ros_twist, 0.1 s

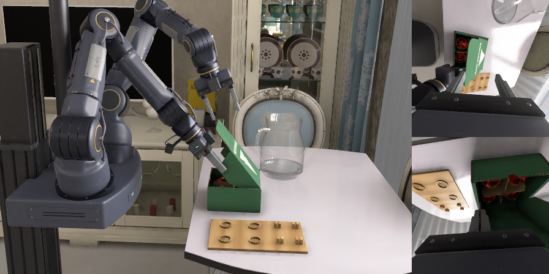R 432 6 889, 66 -2 -75, 3 100 1, 2. L 437 71 1046, 37 -1 -93, 93 6 37, 69. Base. Camera 451 -1414 1413, -5 96 -29, 100 5 1

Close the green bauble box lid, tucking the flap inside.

right_twist: {linear: {x: 0.000, y: 0.000, z: 0.000}, angular: {x: 0.00, y: 0.00, z: 0.00}}
right_gripper: {position: 0.000}
left_twist: {linear: {x: -0.001, y: -0.044, z: 0.000}, angular: {x: 0.10, y: 0.05, z: -0.15}}
left_gripper: {position: 0.069}
cmd_vel: {linear: {x: 0.000, y: 0.000}, angular: {z: 0.00}}
